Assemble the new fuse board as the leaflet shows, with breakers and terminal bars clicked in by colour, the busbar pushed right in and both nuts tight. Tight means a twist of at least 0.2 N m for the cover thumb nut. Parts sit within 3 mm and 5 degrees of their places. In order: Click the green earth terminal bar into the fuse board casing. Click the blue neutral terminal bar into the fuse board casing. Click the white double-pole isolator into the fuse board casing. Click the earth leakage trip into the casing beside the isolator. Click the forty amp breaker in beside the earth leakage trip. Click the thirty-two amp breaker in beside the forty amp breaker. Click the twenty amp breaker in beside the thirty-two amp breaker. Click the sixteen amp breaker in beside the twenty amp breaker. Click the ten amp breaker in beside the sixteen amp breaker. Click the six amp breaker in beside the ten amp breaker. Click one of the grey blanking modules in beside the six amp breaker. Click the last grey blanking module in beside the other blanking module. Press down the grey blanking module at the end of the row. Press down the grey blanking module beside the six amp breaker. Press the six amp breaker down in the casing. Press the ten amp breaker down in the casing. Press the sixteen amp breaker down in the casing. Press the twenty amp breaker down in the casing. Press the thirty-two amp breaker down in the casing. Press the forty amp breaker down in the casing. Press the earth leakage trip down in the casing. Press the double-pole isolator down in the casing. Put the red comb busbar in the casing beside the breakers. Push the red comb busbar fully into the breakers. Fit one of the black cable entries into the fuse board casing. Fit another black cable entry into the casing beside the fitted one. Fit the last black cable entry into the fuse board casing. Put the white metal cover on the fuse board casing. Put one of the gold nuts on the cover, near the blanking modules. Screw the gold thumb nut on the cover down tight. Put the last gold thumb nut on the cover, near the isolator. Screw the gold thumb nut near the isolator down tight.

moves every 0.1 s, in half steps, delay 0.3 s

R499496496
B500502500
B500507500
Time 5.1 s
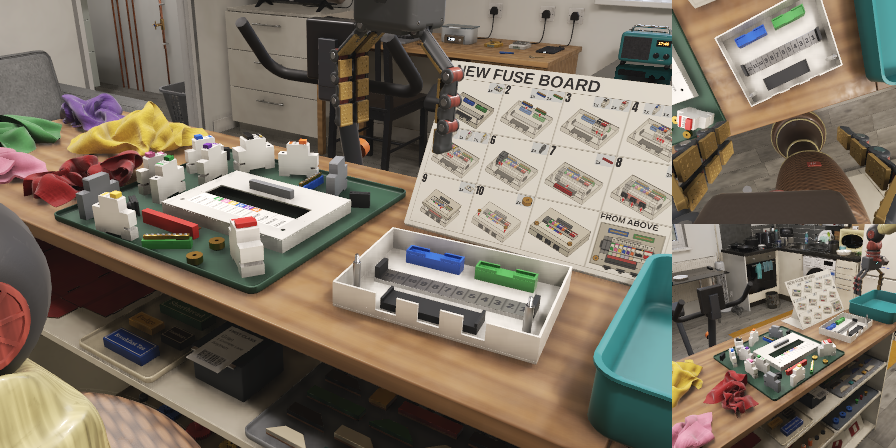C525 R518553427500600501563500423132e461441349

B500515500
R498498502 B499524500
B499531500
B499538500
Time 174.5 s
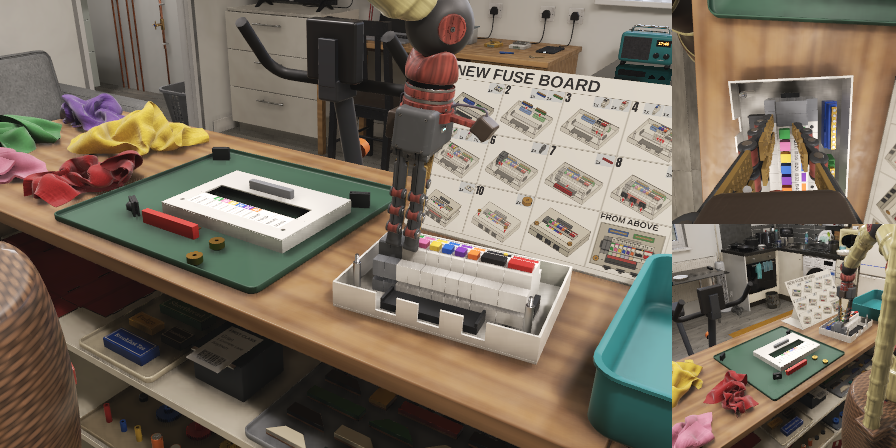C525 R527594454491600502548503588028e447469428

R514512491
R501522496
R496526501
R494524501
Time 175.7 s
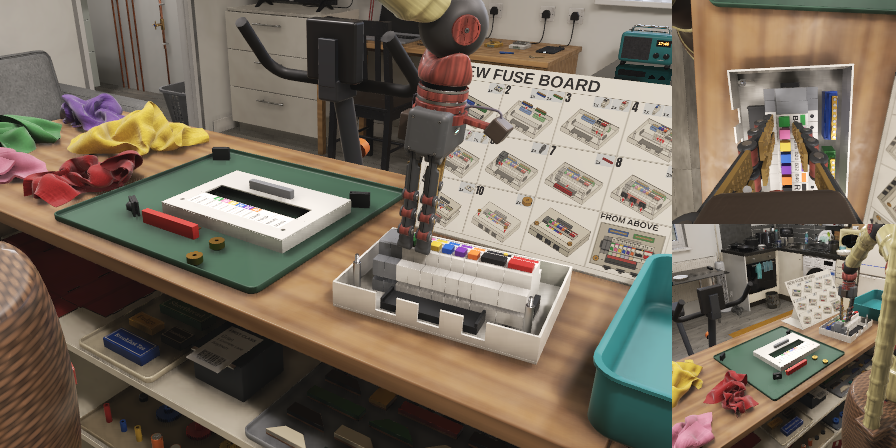C525 R531594452491600502548502588028e449470427

R514514491
R502522498
R496526501
R494522501
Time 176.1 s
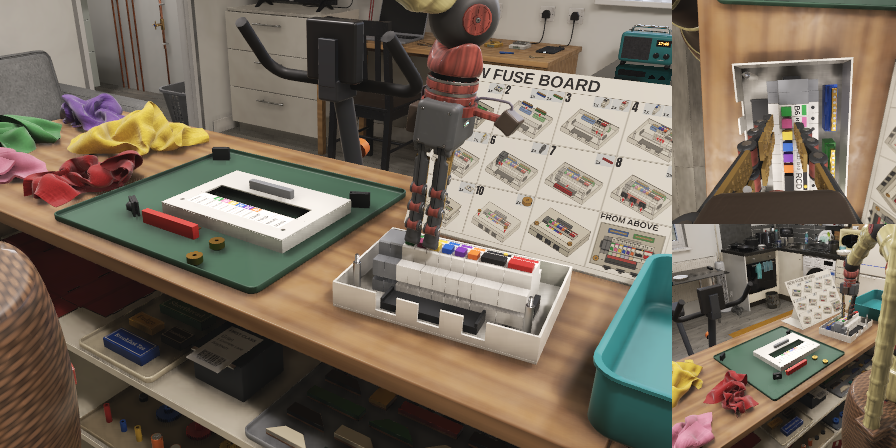C525 R534593450491600502548503588028e452472426

R492524498
R493516496
R493502496
R491490496
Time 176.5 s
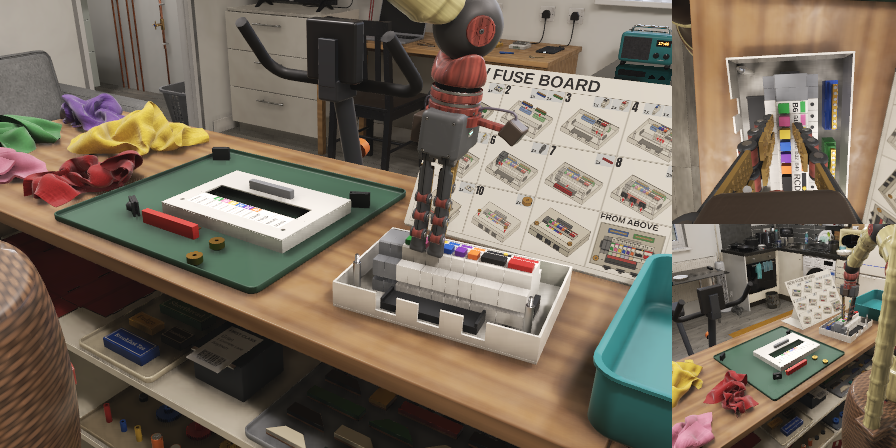C525 R535595450493600502548501588027e452473426

R493478496
R501476494
R517482487
R522500484
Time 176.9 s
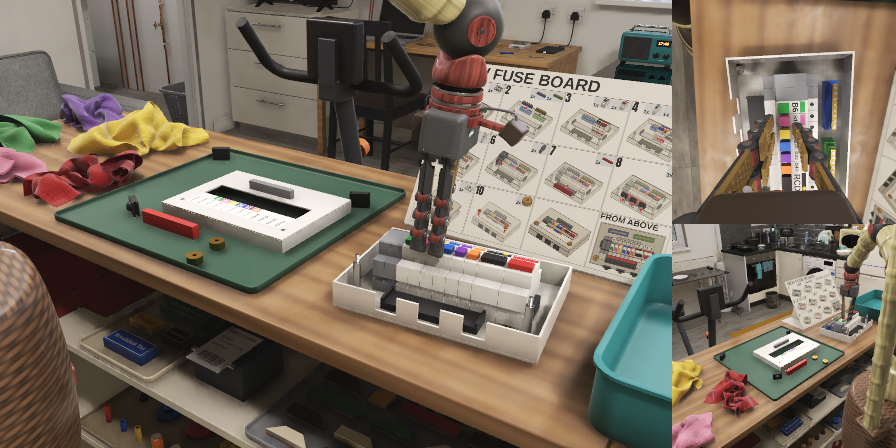C525 R535594450491600502548502588027e452472426

R514514491
R502522498
R496526501
R494522501
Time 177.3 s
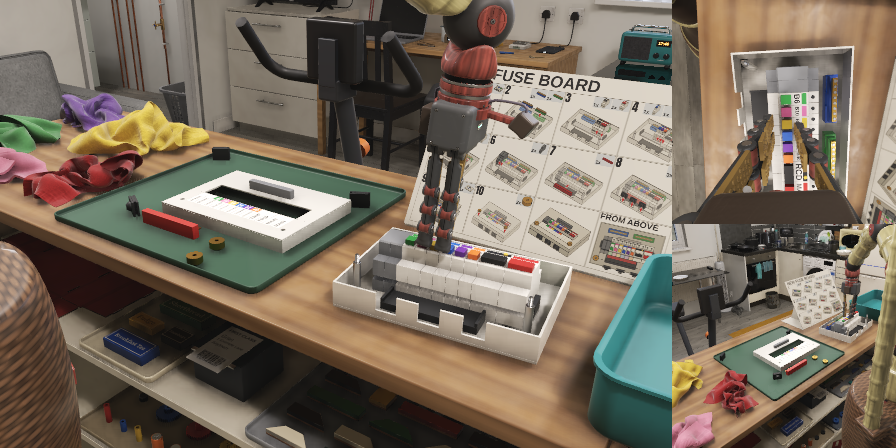C525 R538593447491600502548503588028e454474425

R494524499
hold
hold
hold
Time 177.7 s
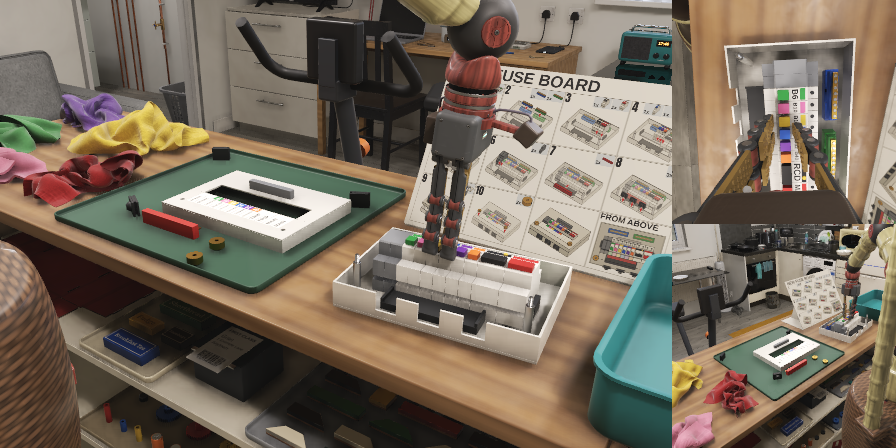C525 R539595448493600502548501588027e455475425

hold
R490518492
R490506492
R490492492
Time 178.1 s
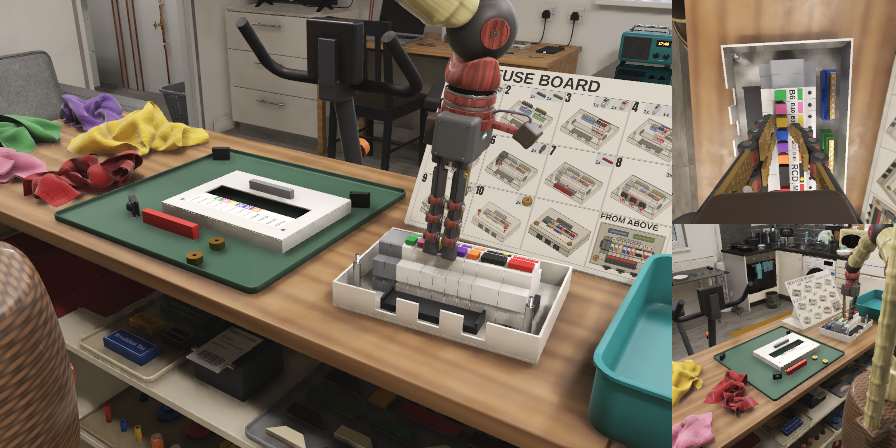C525 R539595449493600503548501588028e455475426

R492482492
R495476495
R510478492
R521490486
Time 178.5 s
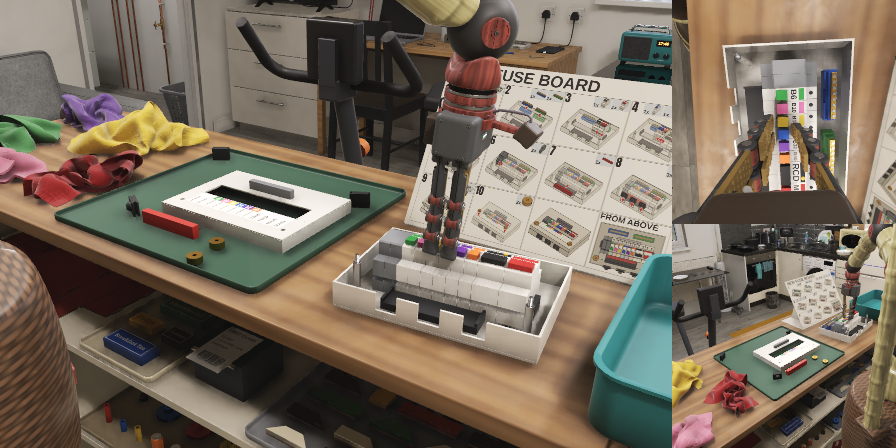C525 R539595448492600502548502588027e454475425

R519508488
R509518496
R498524500
R496524501
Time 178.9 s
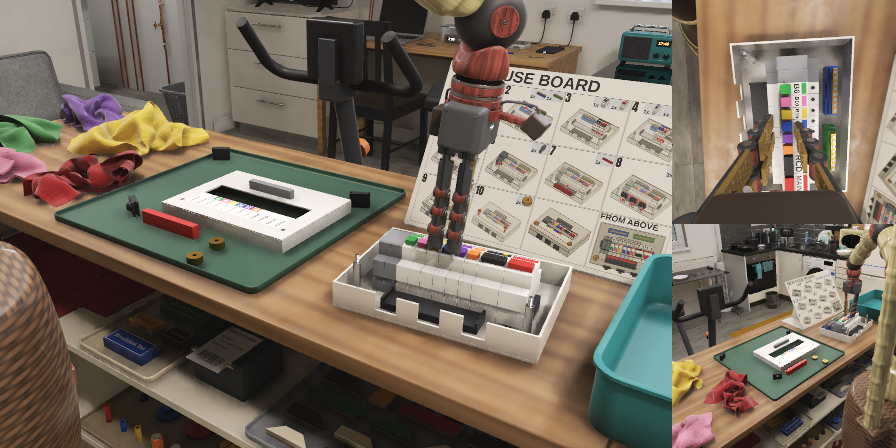C525 R542593445491600502548503588028e456476424

R494524499
R495520497
R493508496
R493496494
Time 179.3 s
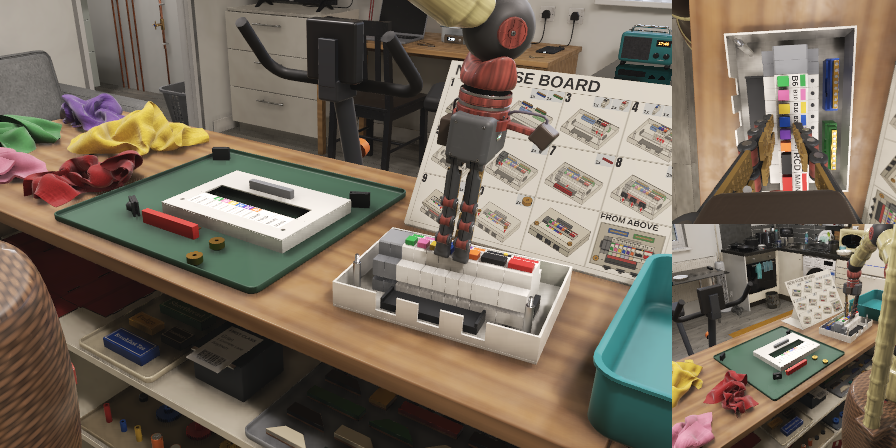C525 R543595446493600502548502588027e457477425

R493484494
R495476495
R510478490
R521490486
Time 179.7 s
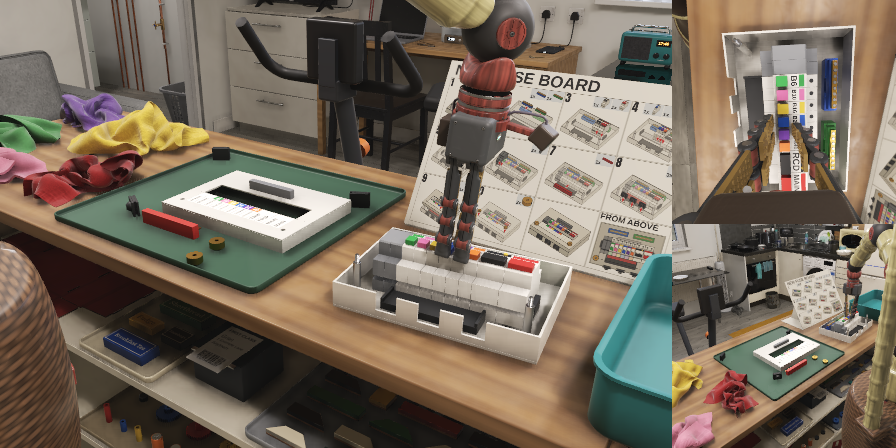C525 R543595446492600502548502588027e457477424

R519506488
R507518495
R498526500
R494526501
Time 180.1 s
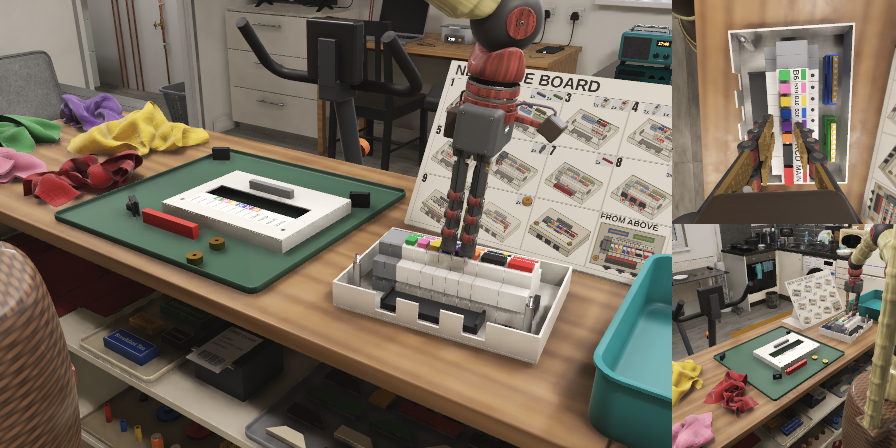C525 R546592443491600502548503588028e459479423

R494524499
R492522498
R492510498
R493496496
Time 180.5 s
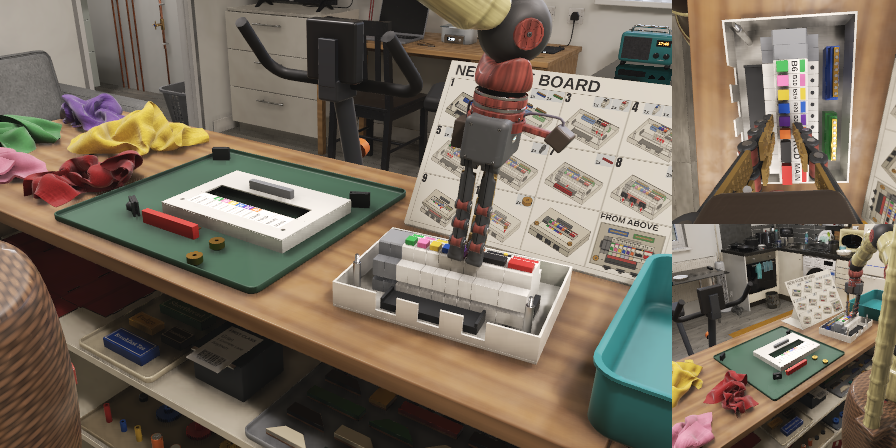C525 R547595444493600502548502588027e460480424

R491484496
R495476495
R517476487
R536488477
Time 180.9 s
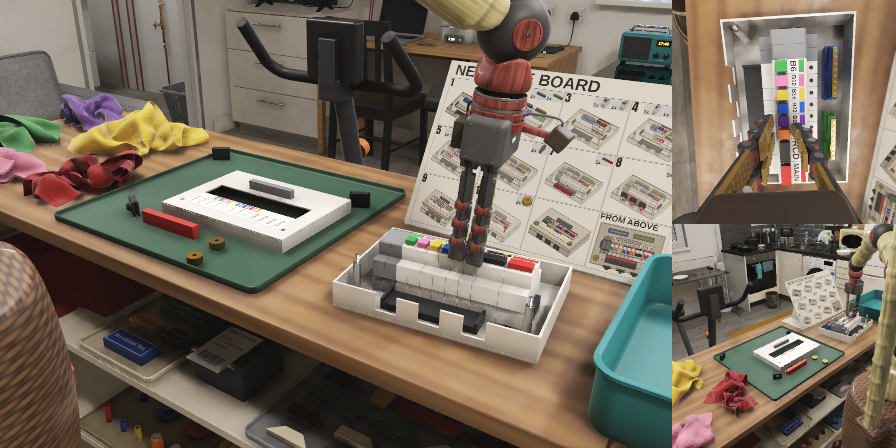C525 R547595443492600502548502588027e459479423

R531508480
R514520493
R498526502
R493524503
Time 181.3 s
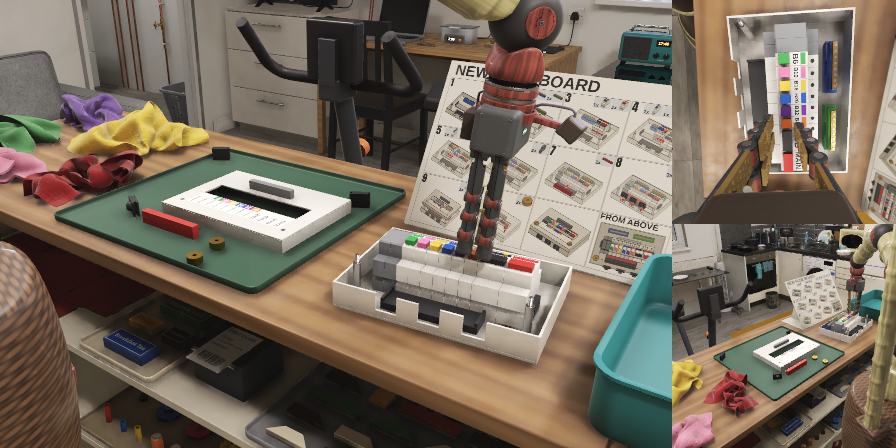C525 R551592440491600502548503588028e462483422

R492524498
R492522498
R493510496
R491496496
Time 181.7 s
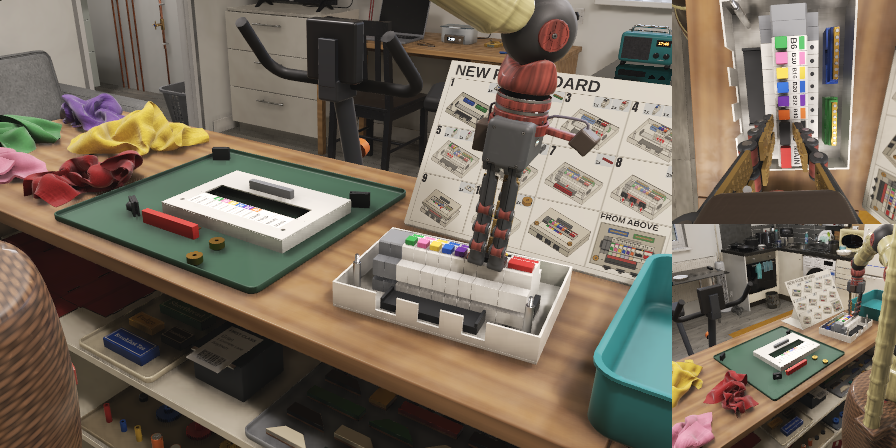C525 R553595440493600502548502588027e463484422

R491484496
R497476495
R524476483
R550488470
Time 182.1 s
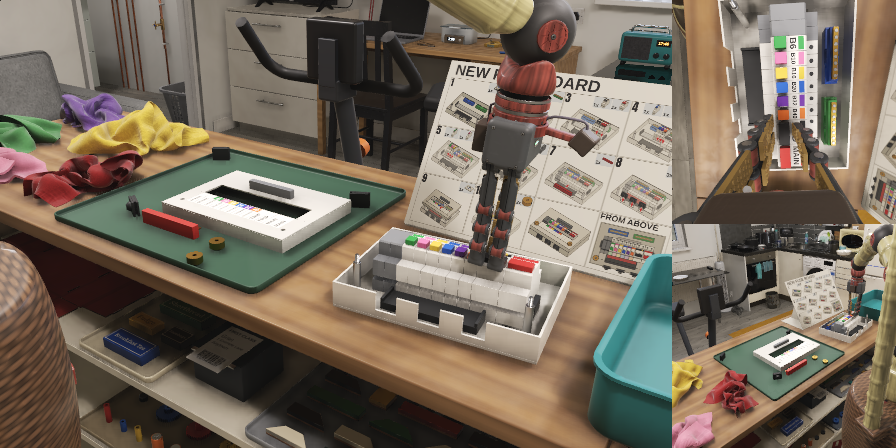C525 R553595440492600502548502588027e463483422

R542510475500500502500
R519522490
R498526502
R491522502
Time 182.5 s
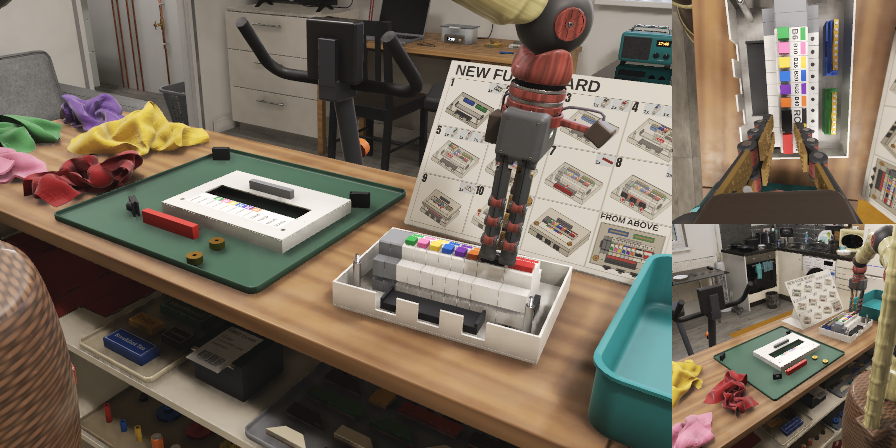C525 R559592436491600502548503588028e468489420

R492524498
R492522498
R492510498
R490496498
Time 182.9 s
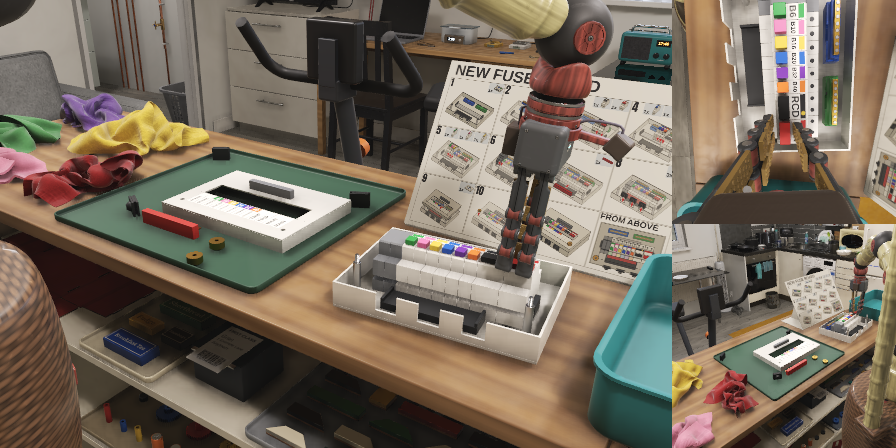C525 R561595436492600502548502588027e468490420

R490484498
R490476498
R494476501
hold
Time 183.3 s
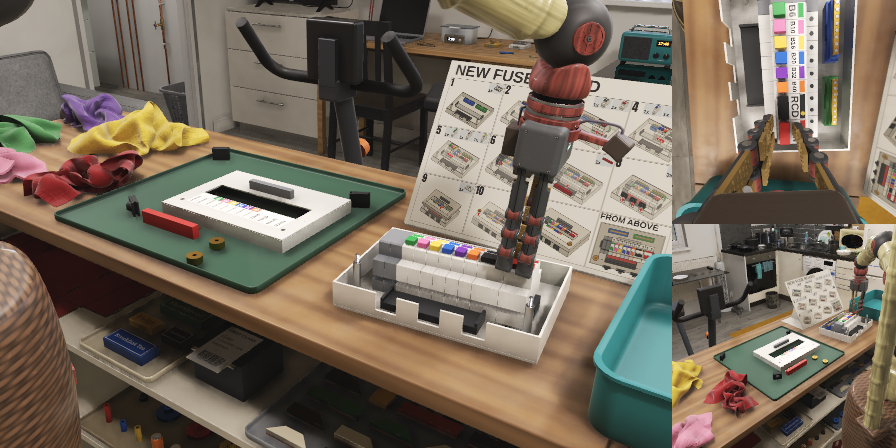C525 R561594436491600502548502588027e468490420

hold
R498498500
hold
hold
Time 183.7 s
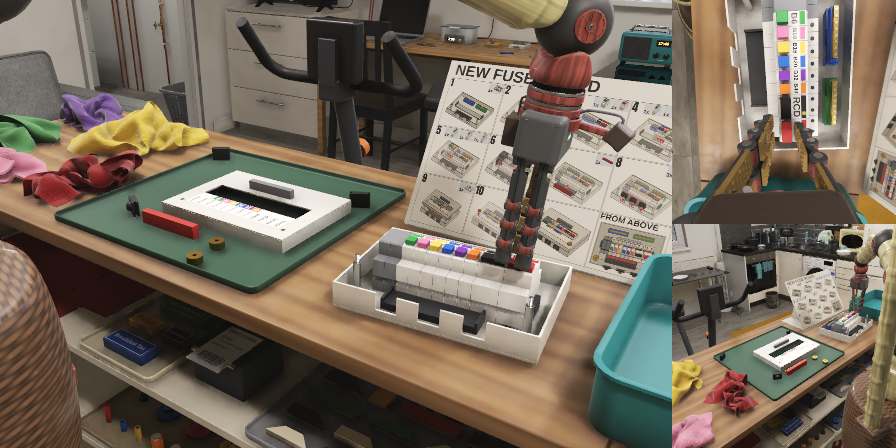C525 R560592436491600501548503588028e468489420

hold
R494494501
R494494501
hold
hold
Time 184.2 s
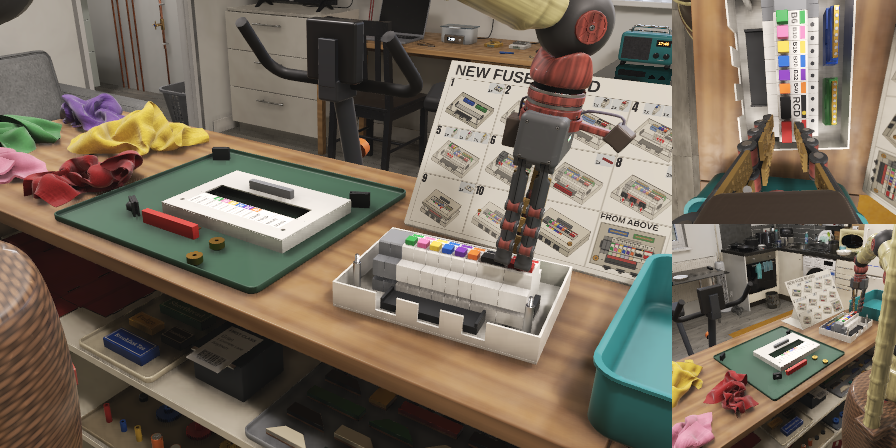C525 R560592436491600501548503588028e467488420

hold
R496488501
R491480502500502500503
R468474515498520500500
R435478533496542499500
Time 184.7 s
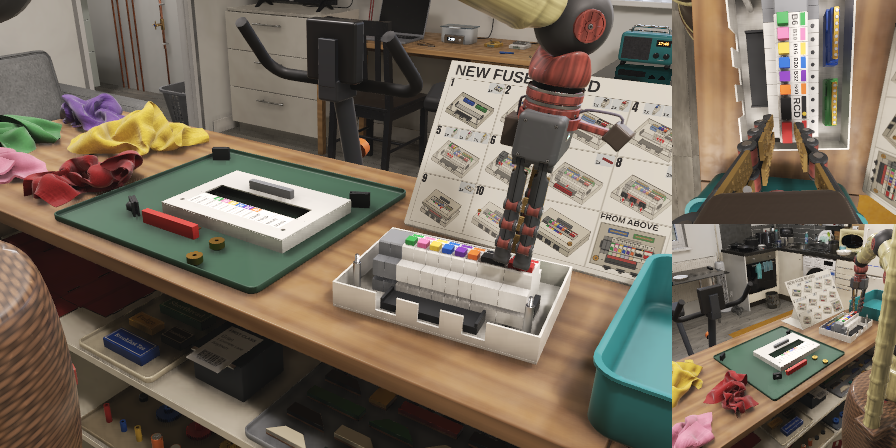C525 R560592436491600501548503588028e467488420

R402482552492566498500
R379492563492582498500
R370498570492590498500
R368502569492592498500
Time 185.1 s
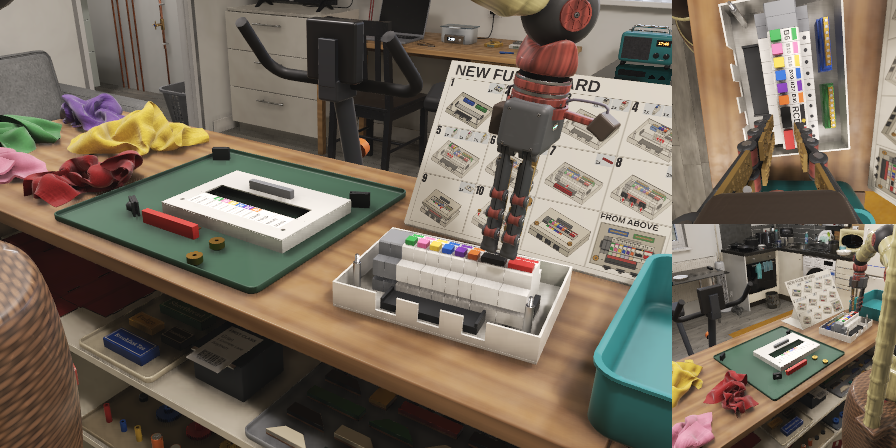C525 R549588442492600501569505572031e458478423

R370502568492592500500
R370504568494592501500
R370502568496592501500
R370502570496592501500
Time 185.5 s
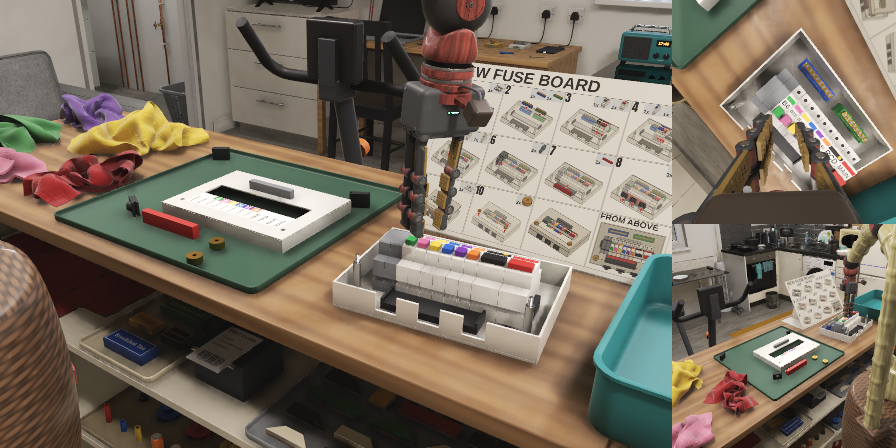C525 R526588454495600501597505524031e441464428

R370502570496592499500
R370502570496590499500
R370502568496590499500
R370502568496592501500
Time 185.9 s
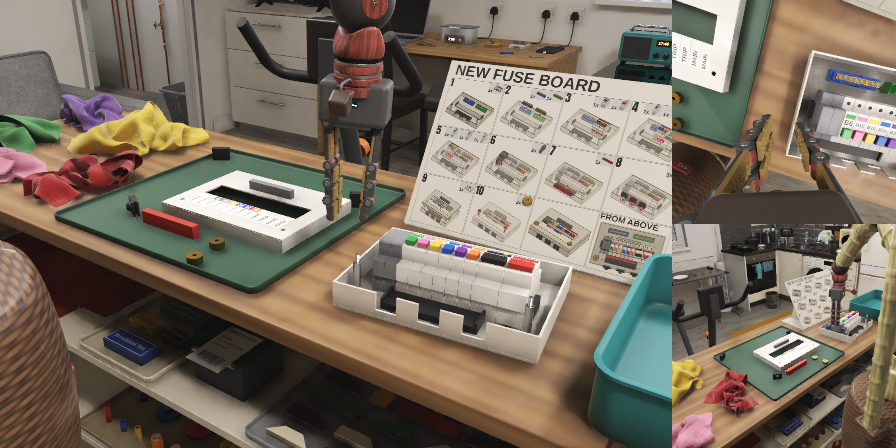C525 R500589468496600501592504460031e425456432

R372504568498592502500
R372504568498592500500
R373504566498592500500
R372502568500592500500
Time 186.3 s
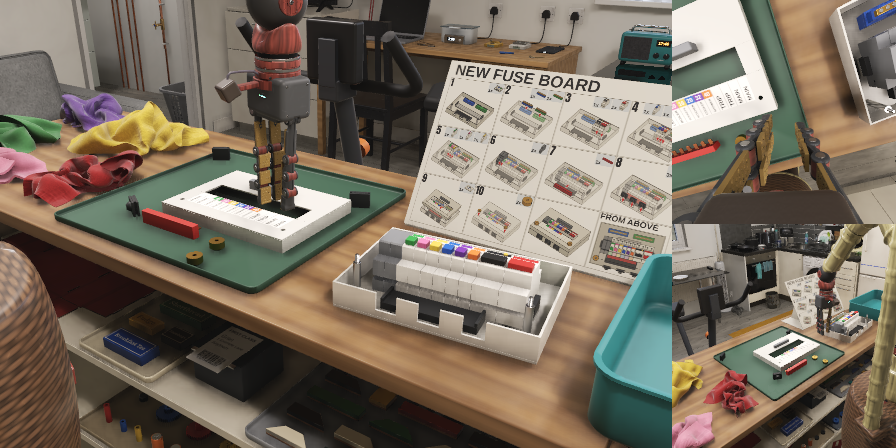C525 R474591482498600500550501413031e411451436

R372506568500592498500
R379514565500588498500
R402532552502570500500
R433542534502550502500
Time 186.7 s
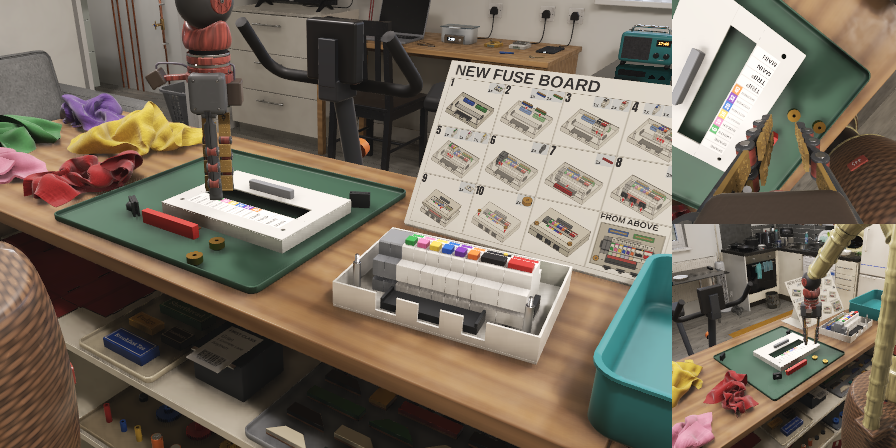C525 R448592495500600500487500401031e399449439

R466532515502526502500
R489512506
hold
hold
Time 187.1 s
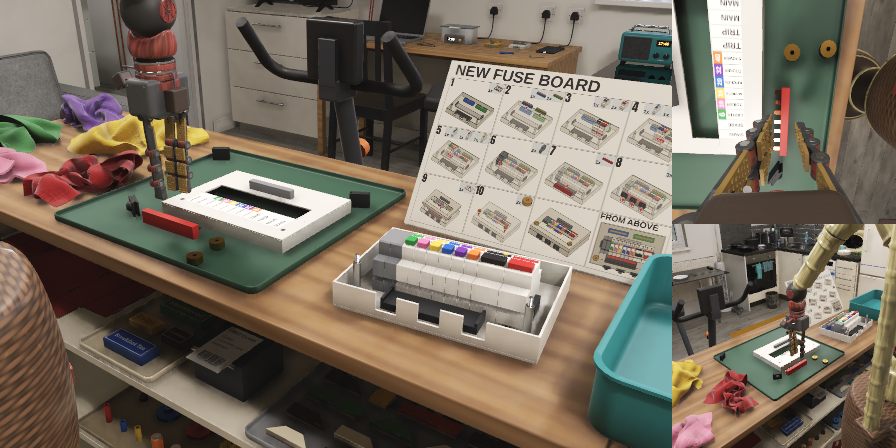C525 R429599505501600499445499416031e396451446

hold
hold
R502498498
R505498497
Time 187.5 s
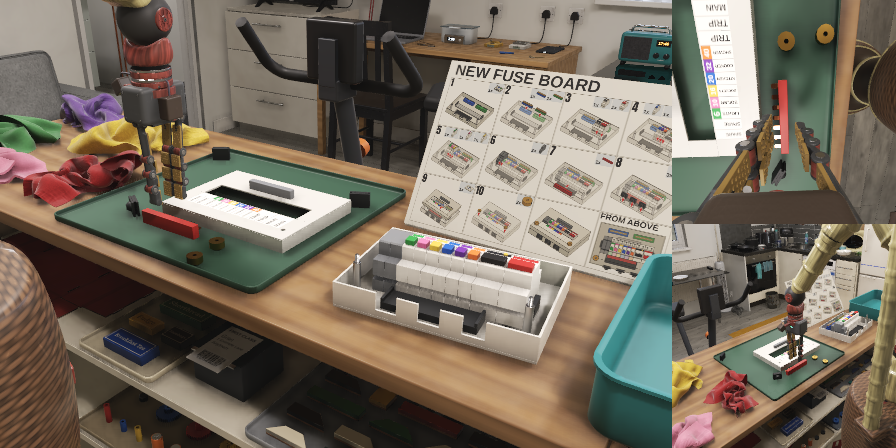C525 R429600505500600500444500417031e396451446

hold
hold
hold
R499520496
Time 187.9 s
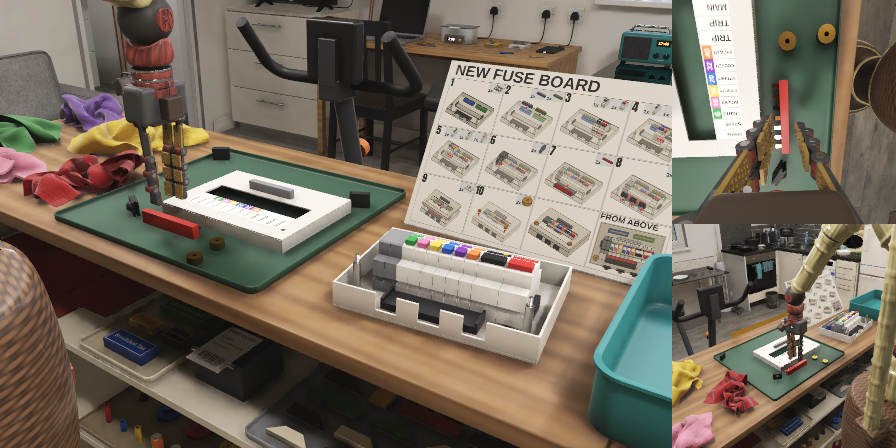C525 R429600505500600500444500417031e396451446

R499542496500502500500
R499550496
R502538498502500500476
R501520496
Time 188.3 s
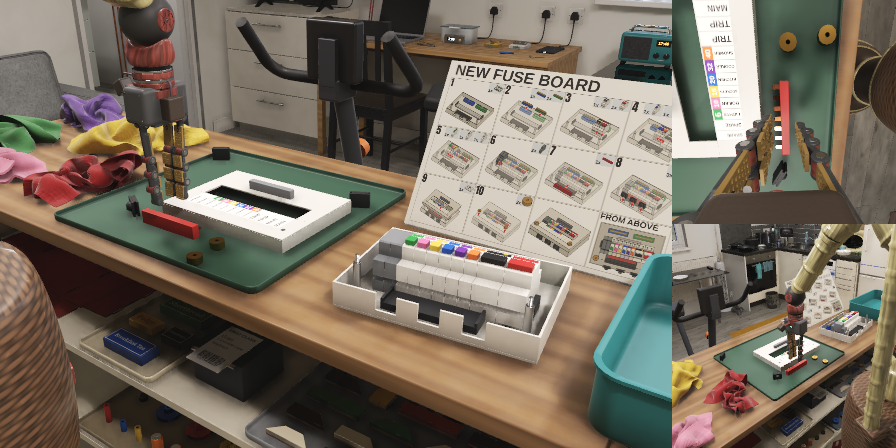C525 R429603505500600500444500417031e397453449

R499504496
hold
hold
hold
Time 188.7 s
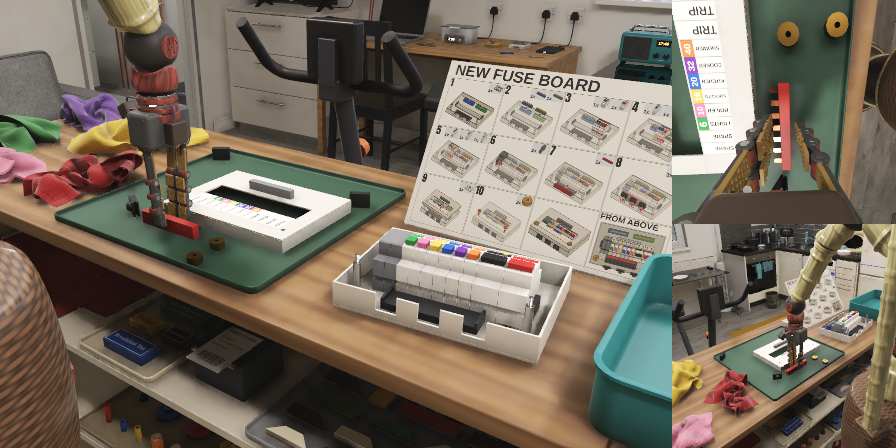C525 R430610505500600500444500417031e399456451

hold
hold
hold
hold
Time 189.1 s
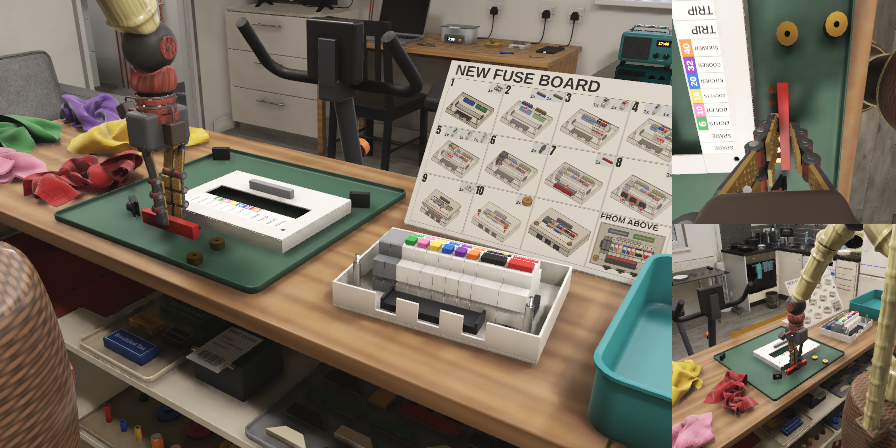C525 R429610505500600500444500417014e399456451

R501492496
R503466495
R512434490
R535410473
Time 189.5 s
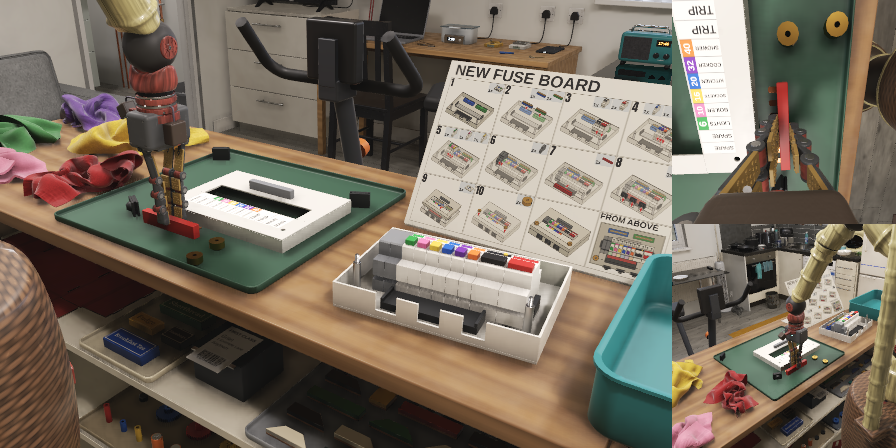C525 R429610505500600500444500417013e399456451

R560408452
R588432437498498500500
R604460429498496500500
R611484422
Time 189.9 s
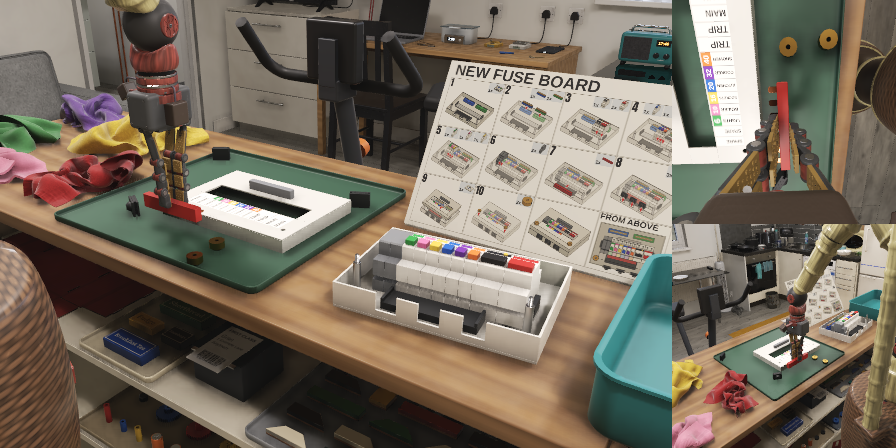C525 R434597502500600501444501417013e396449440

R612490420498498500500
R610492418498496498500
R610490420
R610492418498496498500
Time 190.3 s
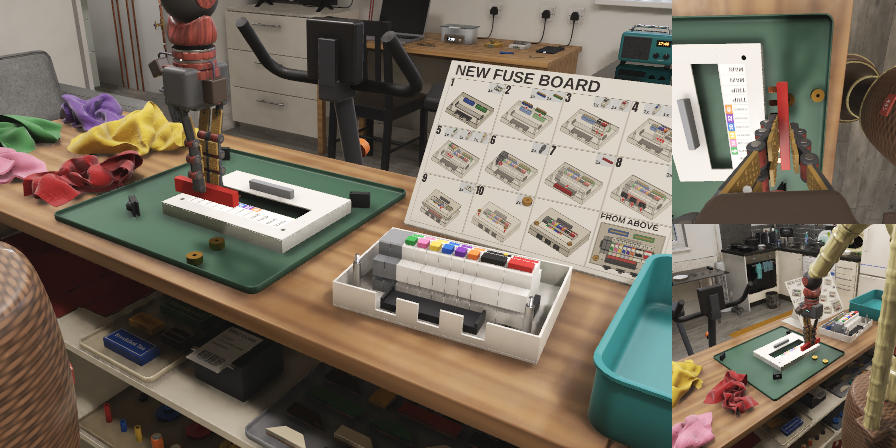C525 R458589486499600501446500416013e403448434

R612492418
R612492418
R612492420497496497500
R612492420
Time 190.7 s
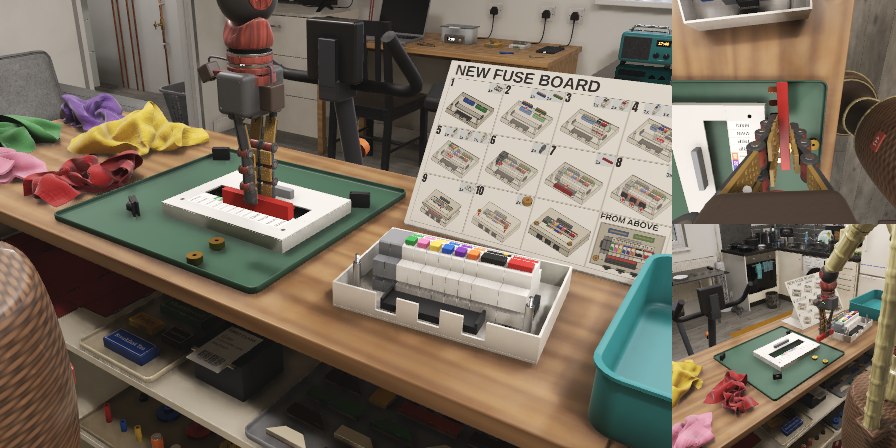C525 R480588470499600501448501415013e413450429

R610492420498496498500
R610494418
R610496420498498498500
R609508422498496498500
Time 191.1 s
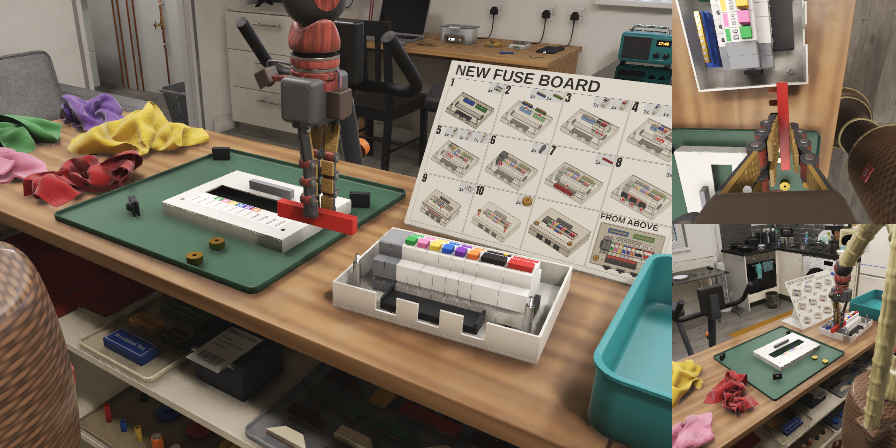C525 R503586455500600501450500414013e425454425

R604526427
R580558442
R552582460498498498500
R522578482
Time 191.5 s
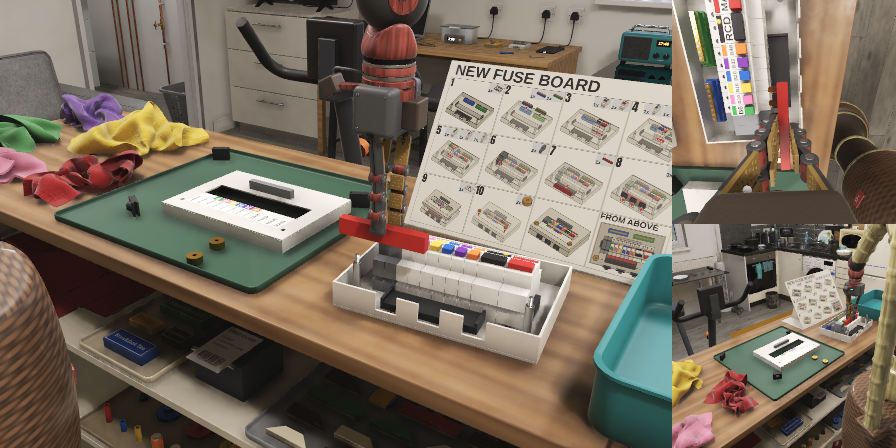C525 R523587441500600501451501413013e439461420

R505552495
R496524501
hold
hold
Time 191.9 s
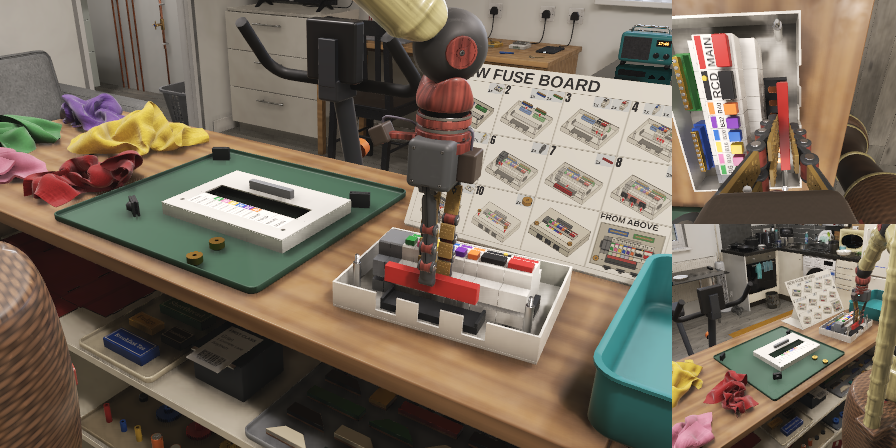C525 R533601434500600500452500412013e449470419

R498498500
hold
hold
hold
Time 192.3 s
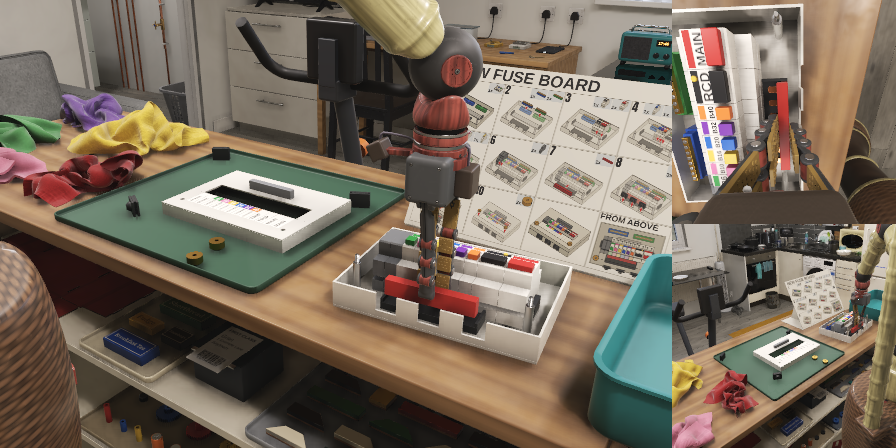C525 R533604434501600500452500412013e450471420

R494494501
hold
hold
hold
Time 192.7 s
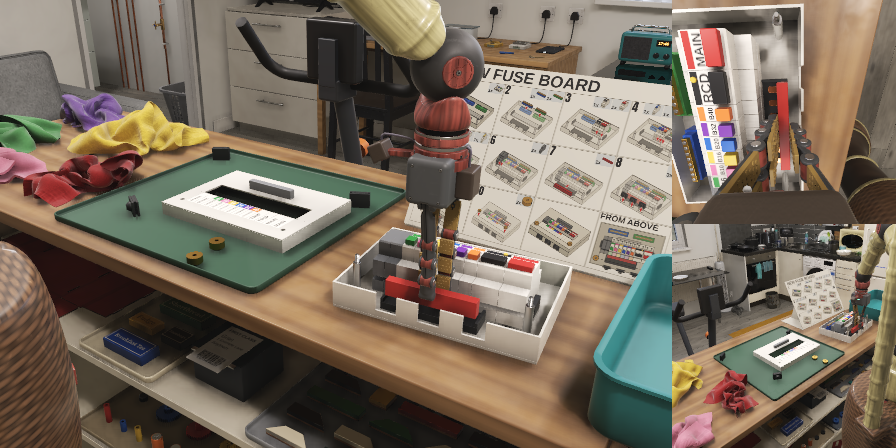C525 R533604434500600500452500412013e450471420

hold
R500502502
R499508504
R499512504
R498510502500500498510
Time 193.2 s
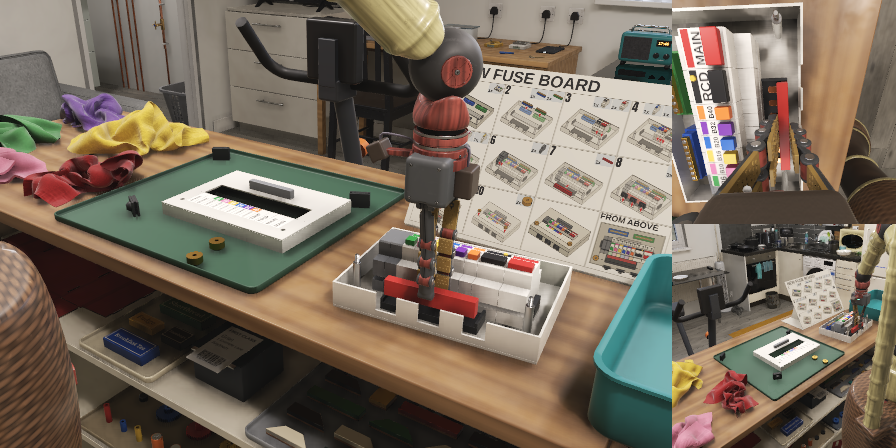C525 R533604434500600500452500412013e450471420

R496506499500500498509
R496500499
hold
hold
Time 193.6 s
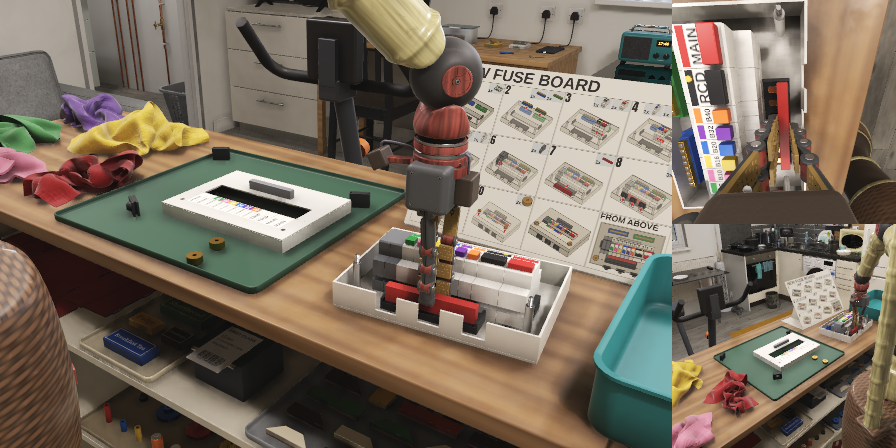C525 R533607434501600500452501412014e451472420

hold
R498494500500500500518
R496482499
R495470497500500502500
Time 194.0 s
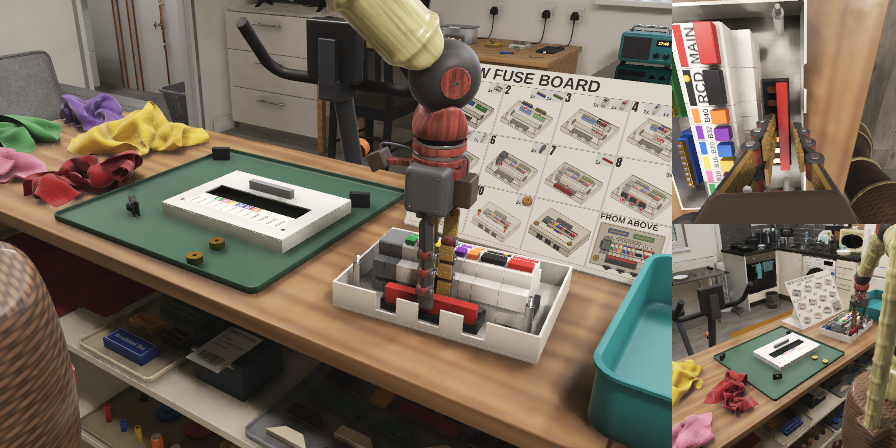C525 R533607434501600500452501412022e451472420

R487470483
R479480465
R473492455
R475498458
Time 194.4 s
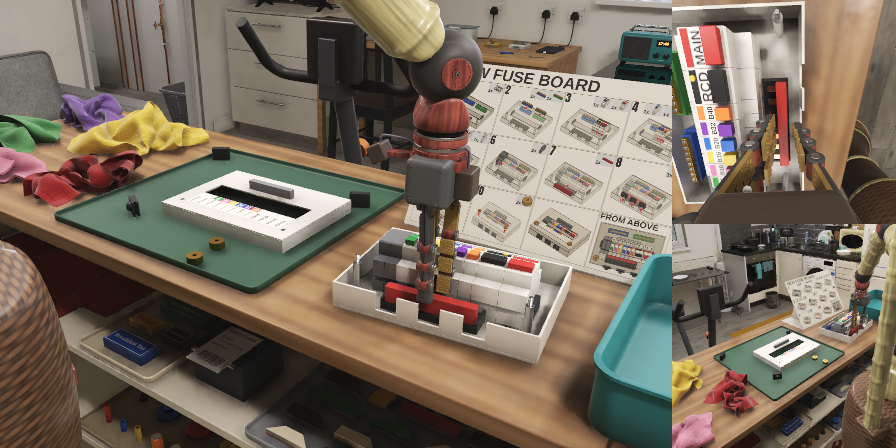C525 R532603433500600500452500412029e449470419

R482506471
R492512488
R496518499
R499522504
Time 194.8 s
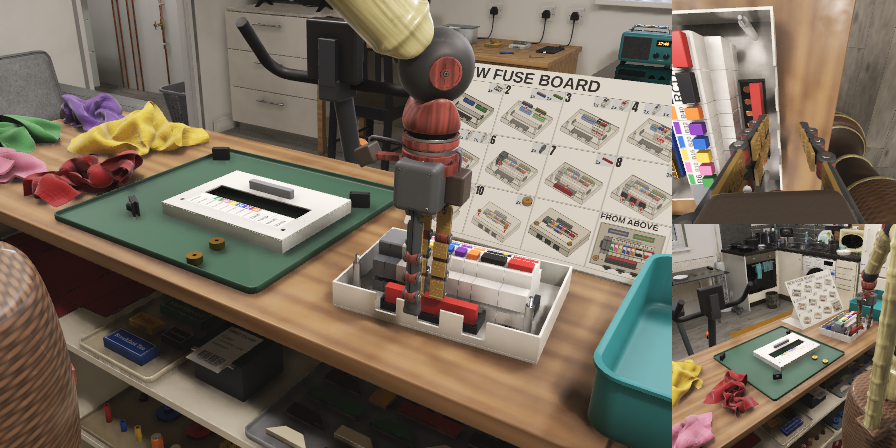C525 R528603425500600501452501412040e446468415

R502514509
R507504516
R510496521
R507496522
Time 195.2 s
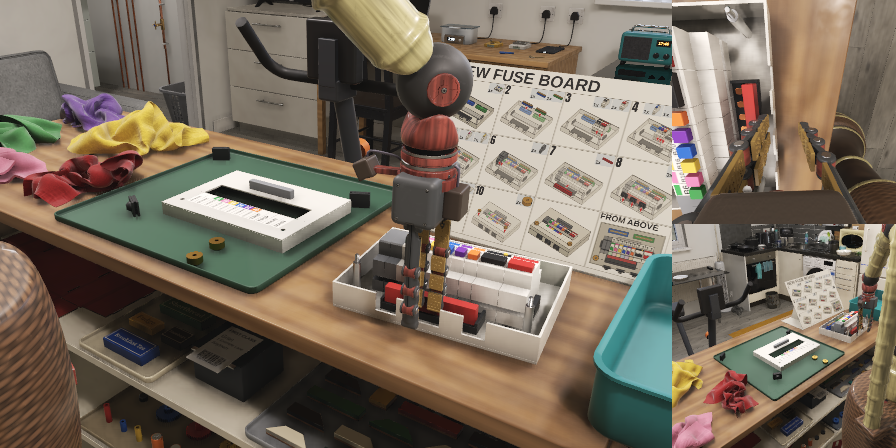C525 R529608426500600500452500412040e449470416

R506496518
R503496513
hold
hold
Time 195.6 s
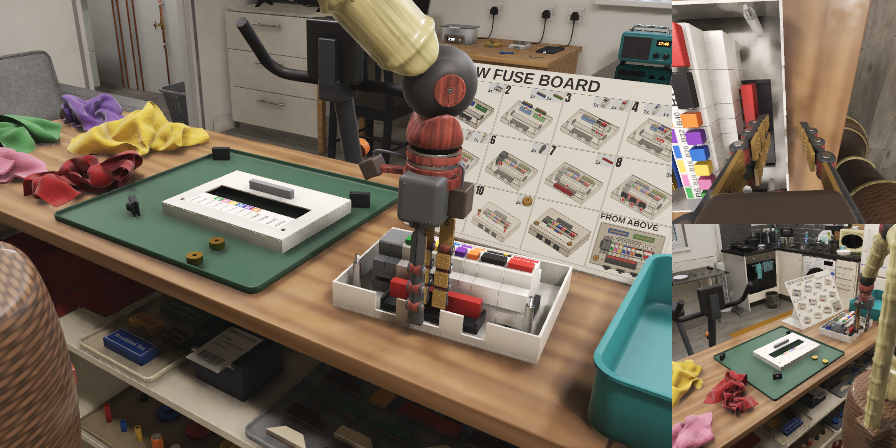C525 R530608429500600500452500412040e450472418

hold
R497492497
R493484496
R487456501
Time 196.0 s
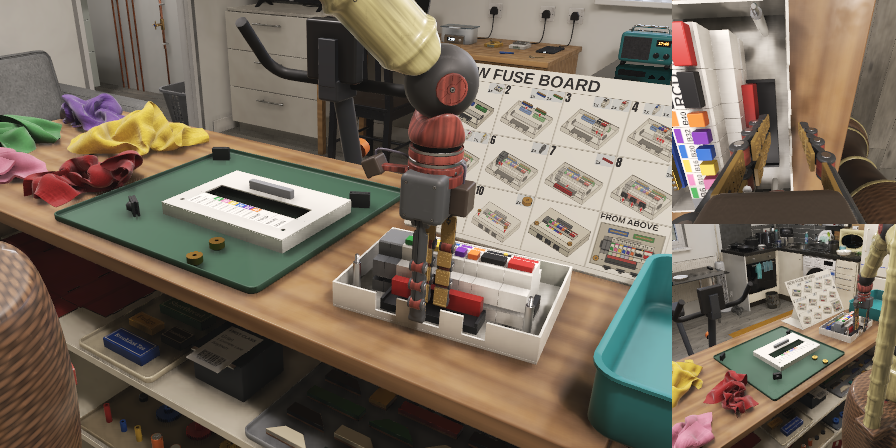C525 R531608430500600500452500412040e450472418

R477430511500502500488
R448420540500508500500
R414434565500512500500
R391464584500514500500
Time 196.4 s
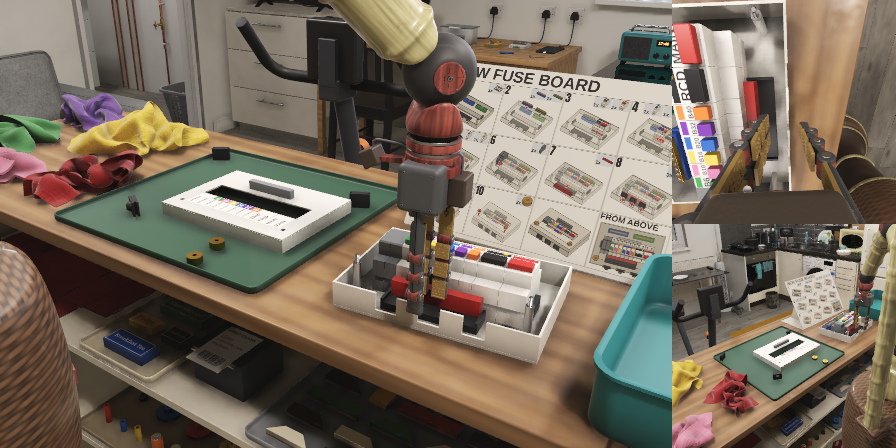C525 R529600431500600500452500412040e446467418

R386488589500516502500
R386504591500518502500
R386506589502518502500
R384506589502516502500
